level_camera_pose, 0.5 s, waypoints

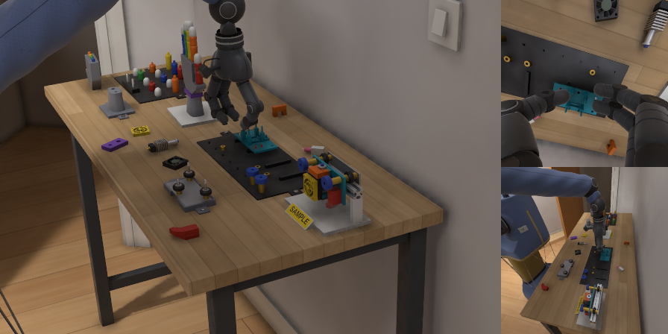R -67 696 1713, 1 100 -1, -61 1 79, 36, tips 0 -35 160, 15 24 160, -15 24 160. Base. Camera 759, -2 42 91, 100 5 0
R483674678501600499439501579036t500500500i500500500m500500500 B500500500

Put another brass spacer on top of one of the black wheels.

R478674677500600500431500572018t500513499i500493500m500494500
